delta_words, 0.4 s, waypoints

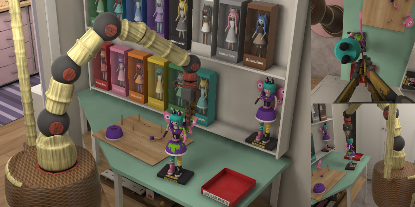R 146 994 1860, -1 100 -1, 49 2 87, 2. Base. Camera 2064, 0 44 90, 100 1 0

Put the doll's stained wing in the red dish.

R right 6 up 5 away 1 tipaway 0 close 2 B500500500
